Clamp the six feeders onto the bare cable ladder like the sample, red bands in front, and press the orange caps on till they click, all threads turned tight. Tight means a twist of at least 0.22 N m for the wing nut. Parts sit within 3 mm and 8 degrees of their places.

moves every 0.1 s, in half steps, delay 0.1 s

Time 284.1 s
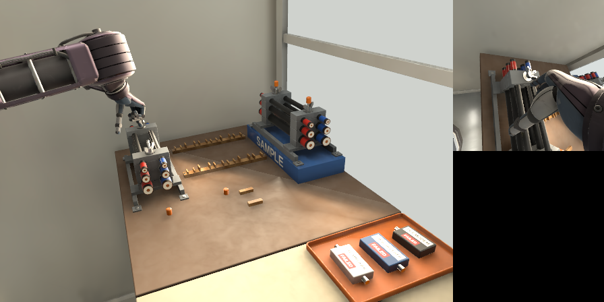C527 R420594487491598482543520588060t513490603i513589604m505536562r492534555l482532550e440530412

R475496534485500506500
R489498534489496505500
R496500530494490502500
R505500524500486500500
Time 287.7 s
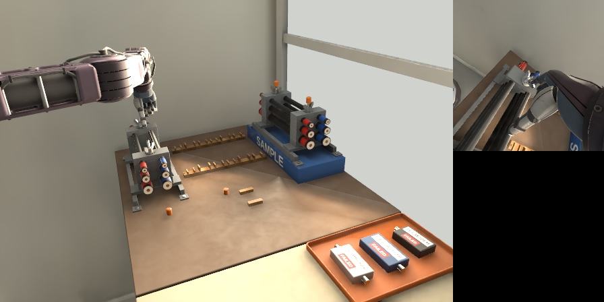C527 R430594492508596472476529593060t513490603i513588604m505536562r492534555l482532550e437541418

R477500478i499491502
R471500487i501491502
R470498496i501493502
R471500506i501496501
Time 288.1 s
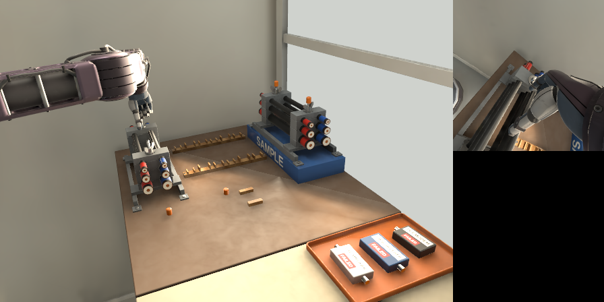C527 R427594489508596472477529593054t513490603i510577606m505536562r492534555l482532550e439539414

R472500512500498500500i501499501
R478500519i502503500
R486500523i502506499
R495500526i502508498
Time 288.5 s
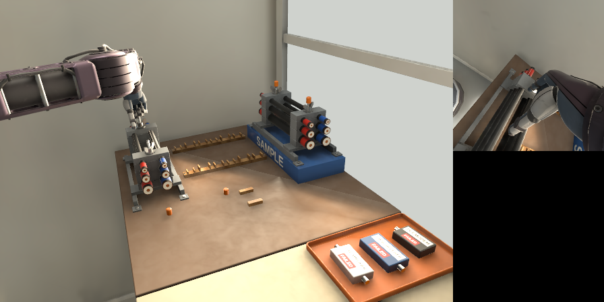C527 R423595491508596472476529593053t513490603i511575607m505536562r492534555l482532550e437539417

R501498527i502510497
R511498524i501513497
R518498520i500515495
R523500514i499516494
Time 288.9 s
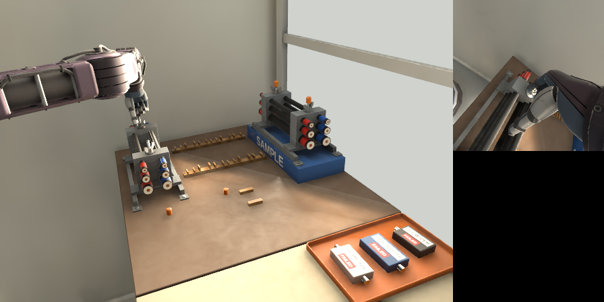C527 R424594495508596472476529593055t513490603i515579607m505536562r492534555l482532550e434540421

R527500507i499514494
R521500502i498512495
Ri498509495
Ri497506497
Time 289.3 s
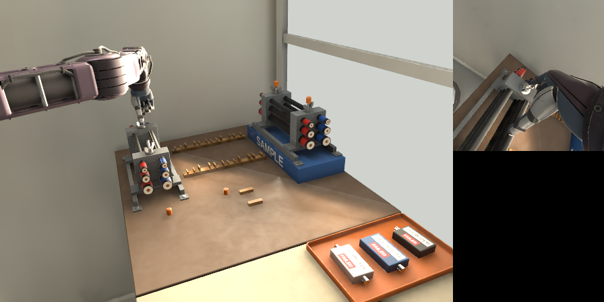C527 R428594497508596472476529593062t513490603i515592603m505536562r492534555l482532550e433541422

Ri497504498
Ri497501499
Ri497499500
Ri498497501
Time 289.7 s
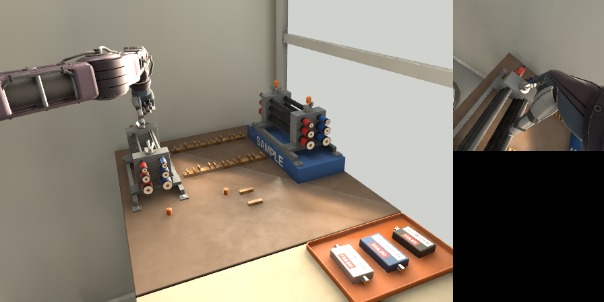C527 R428595497508596472476529593064t513490603i513596601m505536562r492534555l482532550e433541422

R505498494i499496501
R511498487i499495502
R515500479i500494502
R511500474i500493503
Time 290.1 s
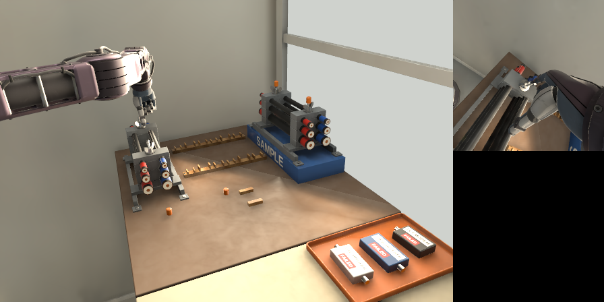C527 R430595496508596472476529593063t513490603i511595601m505536562r492534555l482532550e434541421

R500500473i501492503
R492498471i501491503e518492476
R485498475i502491503e515490479
R477500479i502490503e511490482
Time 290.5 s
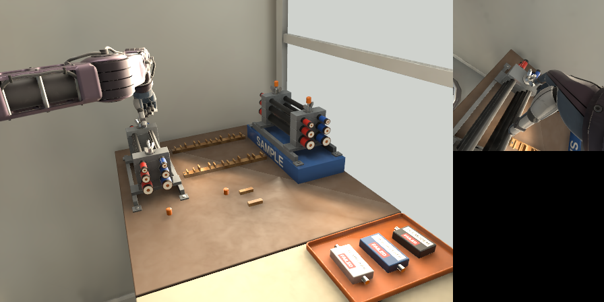C527 R430594491508596472477529593060t513490603i511589603m505536562r492534555l482532550e437540416

R473502487i502489503
R471500492i503489503
R470498503i503492502
R472498512
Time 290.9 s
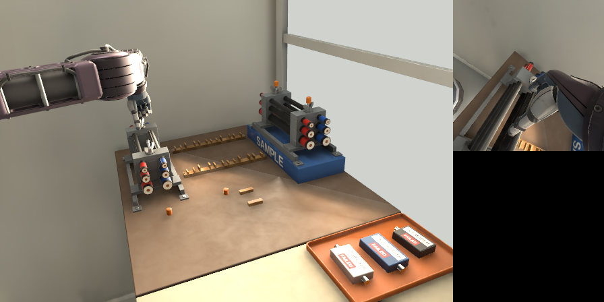C527 R426595488508596472477529593054t513490603i512577606m505536562r492534555l482532550e439539414

R477500521
R484500523i501502500
R491500526i501505500
R500500527i500506499
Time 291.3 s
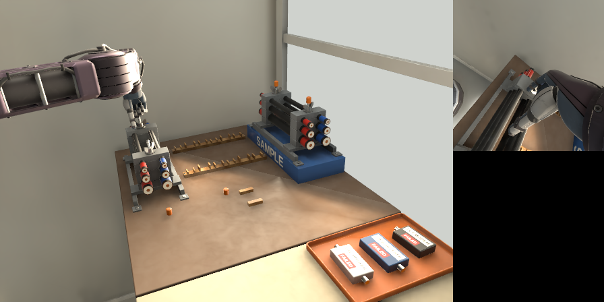C527 R423594492508596472476529593052t513490603i514573607m505536562r492534555l482532550e437539417

R509500524i500507499
R516500520i499509498
R520500513i499510497
R527500507
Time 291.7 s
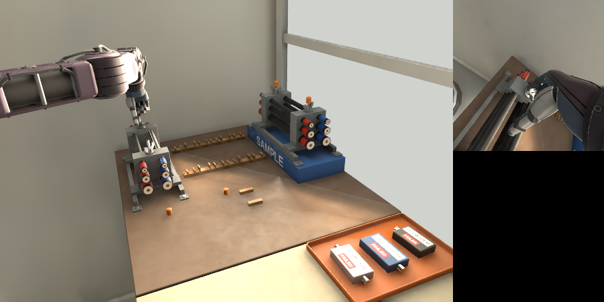C527 R424594496508596472476529593055t513490603i516579607m505536562r492534555l482532550e434540421

R529500500
R529500492i498502500
R522498483i497499501
R516498475i497495501
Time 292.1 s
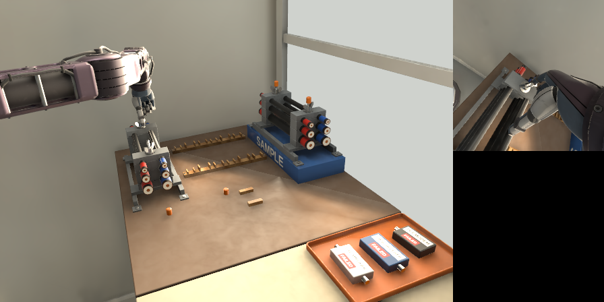C527 R428595496507596472475529592059t513490603i516587604m505536562r492534555l482532550e433541421

R508498471i497495501
R502500470i496494501
R492500471i497493502
R482498474i499491502
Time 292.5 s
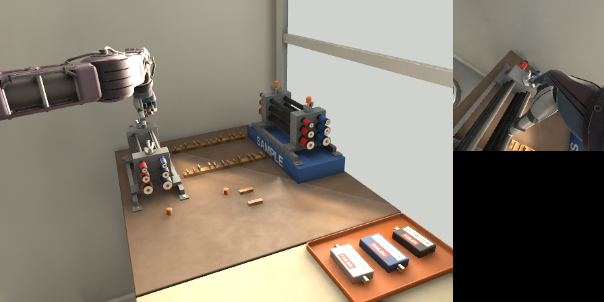C527 R430595492508596472476529593060t513490603i512590603m505536562r492534555l482532550e437540417

R478498481i500490503
R474500489e502490499
R470502498i502493502
R471500508
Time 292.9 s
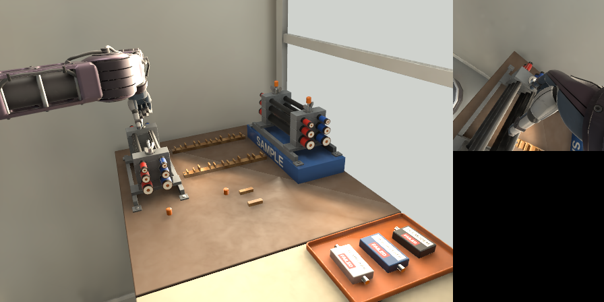C527 R427594489508596472477529593056t513490603i509581605m505536562r492534555l482532550e439539414

R475502515i502498500
R481500522i503501500
R488498524i503504500
R495498526
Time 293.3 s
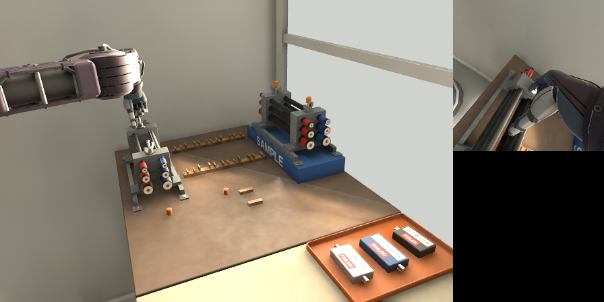C527 R423594492508596472477529593053t513490603i511575606m505536562r492534555l482532550e437539417

R505498524i503506499
R511500522502500501500i502506499
R517502516504500501500i501508498
R522502512506500500500i500511498
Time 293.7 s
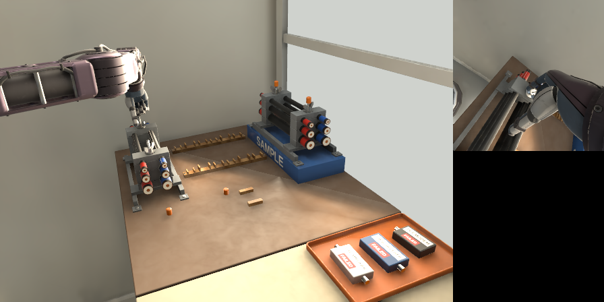C527 R424594495507596472476528593053t513490603i516574607m505536562r492534555l482532550e434540421

R525504507506500500500
R528504504506502500500
R527504499i496507498
R528504496506504498500i494506497
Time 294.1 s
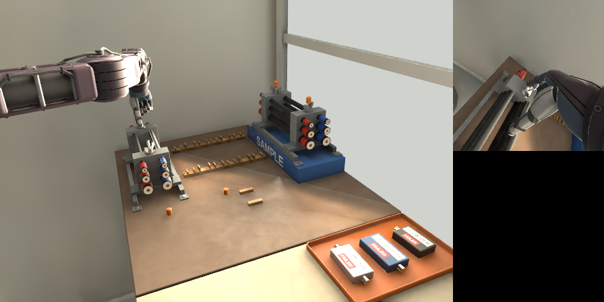C527 R427595496506597476474524593057t513490603i520582606m505536562r492534555l482532550e434541420

R527504494506504498500i492505498
R529504494506504500500i490502498
R529504494i489498500
R529502494i487496500
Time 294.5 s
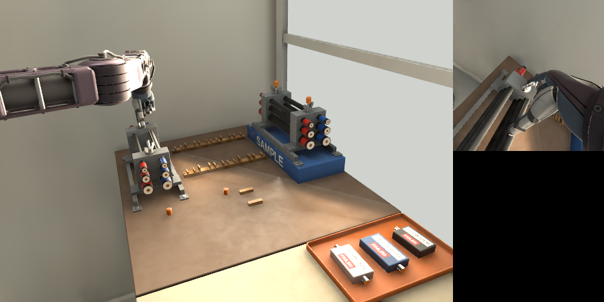C527 R429595495505598480473521594061t513490603i522590603m505536562r492534555l482532550e437542417

R529502494i486492502
R531502491i485489502
Ri486486502
Ri486484503
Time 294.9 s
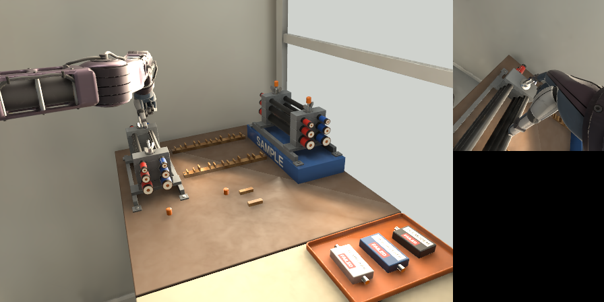C527 R430595494505598480472521594063t513490603i520595602m505536562r492534555l482532550e438543416

Ri486482503
Ri486480504
Ri485480504
hold
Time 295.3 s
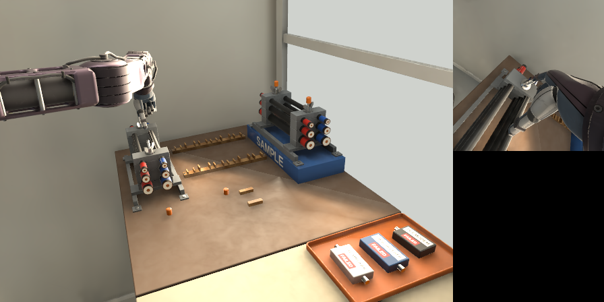C527 R429595494505598480472520594063t513490603i519594602m505536562r492534555l482532550e438543416

Ri485480503
hold
R524500495i485479503
R511496503
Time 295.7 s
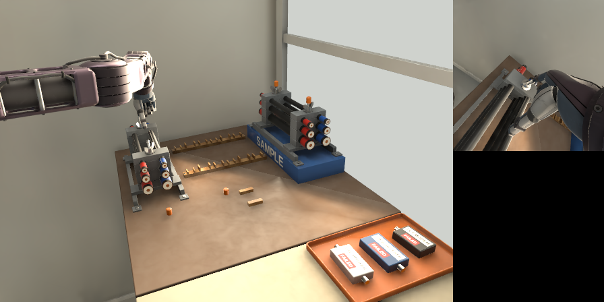C527 R429595494505598480472521594062t513490603i517593602m505536562r492534555l482532550e438543416

R499490511i485480502
R491474513i486481502
R493458512
R500448506i491486500e499464504
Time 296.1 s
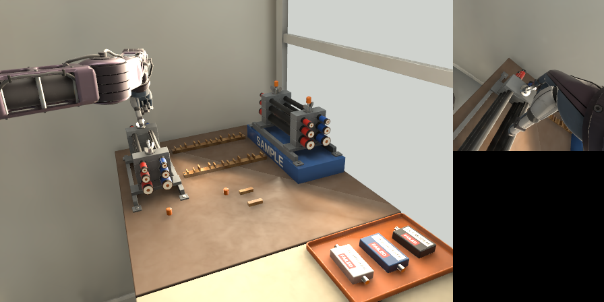C527 R426593497505598479473521594058t513490603i509585604m505536562r492534555l482532550e436542418

R502456499i492490500e502466501
R498474499i499508499e502480499
Ri501512498
Ri502511498
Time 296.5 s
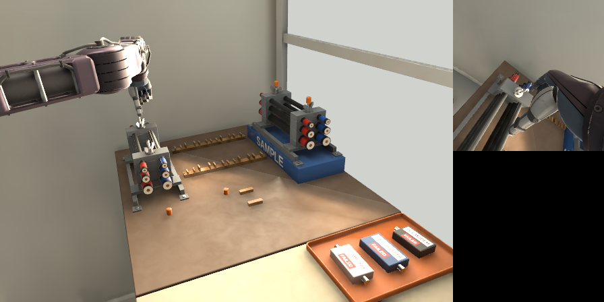C527 R427586497505598480476521595056t513490603i509580606m505536562r492534555l482532550e436536418

Ri504506499
Rt500502501i503498501
R508504491502502499500t499514501i501488501
R520512482502504499500t500511501i500489501
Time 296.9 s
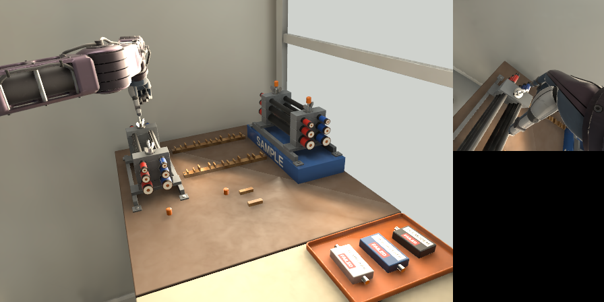C527 R427586497505598480476521595058t513491604i513586605m505536562r492534555l482532550e436536418

R542526465504508499500t500512500i500489500
R561536451506512500500t500510500i500489500
R576544438506516500500t500511500i500488500
R581548435508518500500t500512500i500489500
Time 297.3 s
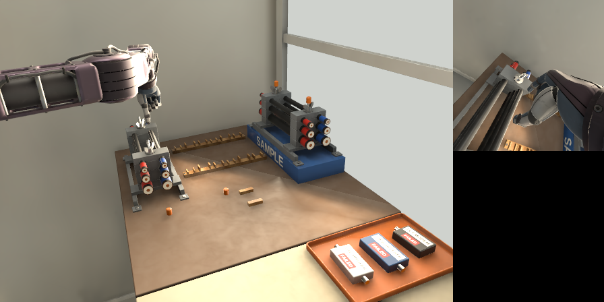C527 R436591490504598483482518597034t513507605i513570606m505536562r492534555l482532550e441539411

R582550432508518500500t500509500i500490500e533528420
R584550432508516500500t500509500i500495500e526528426
R584550432508516500500t500499500i500497500e521528427
R583550434508518500500t501504499i501491499m500500499r500500499l500501499e515532435
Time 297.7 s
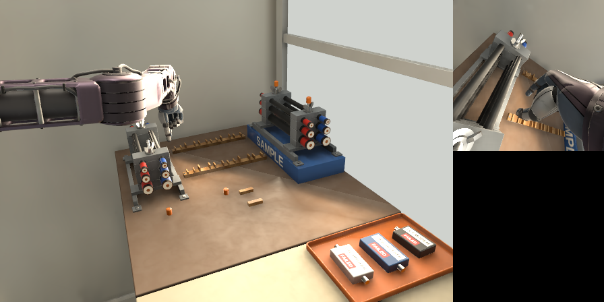C527 R453601477502599488493512599017t513518605i513560606m505536562r492534555l482532550e447545396

R583550434508518500500t500501500i500498500m500501500r500501500l500501500e510534441
R583550434508518500500t500507499i500495499e507530444
R585550434508518500500t499502500i499503500m500500501r500500501
R584550432508518500500t500501500
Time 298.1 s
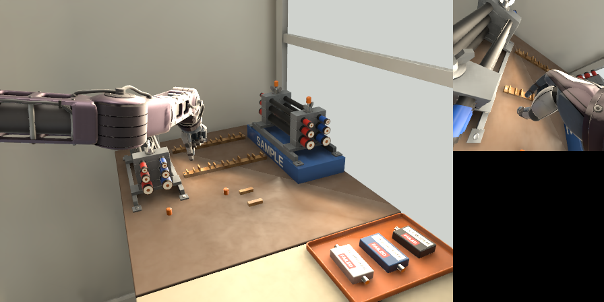C527 R469611465501600493505507600012t513521604i513555605m505537562r492534555l482533550e450551384

R580546437508516500500
R576546438506516500500
R563538451506512498500
R544528464504510499500
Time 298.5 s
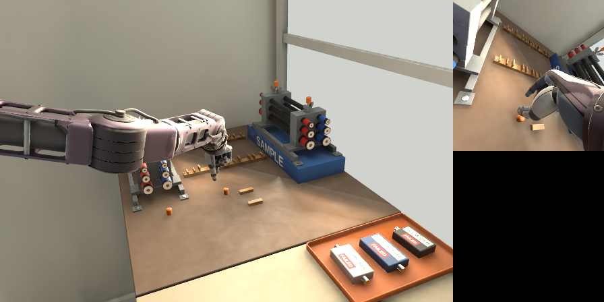C527 R483620454500600498515502599013t513521604i513557605m505536563r492534556l482533550e449558377

R524516481
R508504491
hold
hold
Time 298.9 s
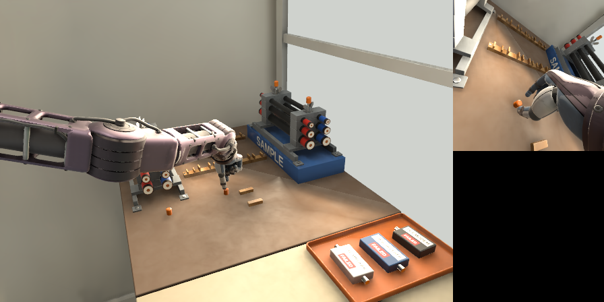C527 R490624449500600500519500598013t513521604i513557605m505536563r492534556l482533550e448561376

hold
hold
hold
R497498503
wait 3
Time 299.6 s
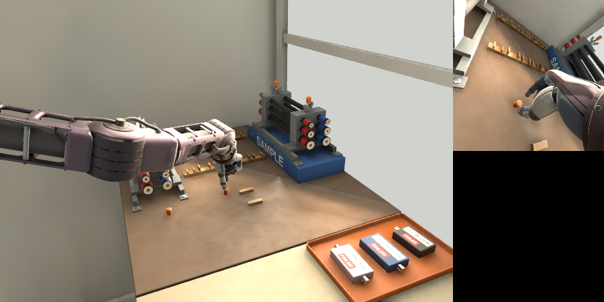C527 R490624449500600500519500598013t513521604i513557605m505536563r492534556l482533550e448561376

R496512501
R496524501
R497534503
R501528502502500499500
